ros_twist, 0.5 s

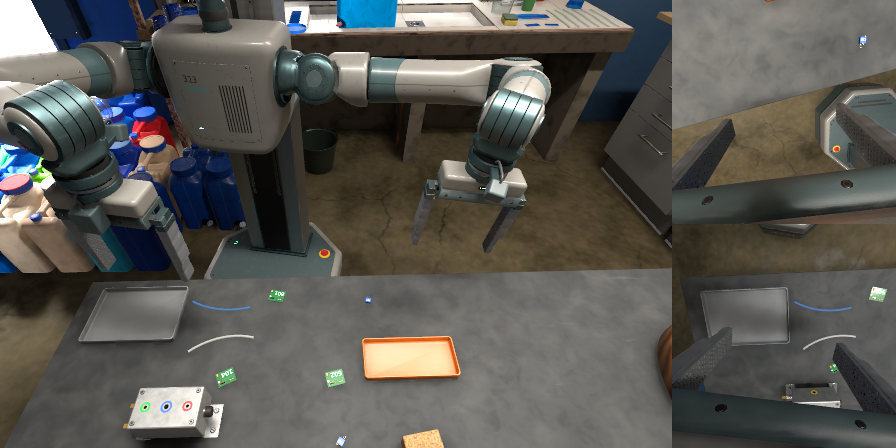R 599 59 160, 0 0 -100, 0 100 0, 128. L 412 564 105, 0 -9 -100, 8 -99 9, 128. Base. Camera 907 424 624, -69 -12 -71, -16 99 -1

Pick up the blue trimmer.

right_twist: {linear: {x: 0.000, y: 0.000, z: 0.000}, angular: {x: 0.00, y: 0.00, z: 0.00}}
right_gripper: {position: 0.128}
left_twist: {linear: {x: 0.028, y: -0.059, z: -0.044}, angular: {x: -0.09, y: 0.01, z: 0.02}}
left_gripper: {position: 0.128}
cmd_vel: {linear: {x: 0.000, y: 0.000}, angular: {z: 0.000}}
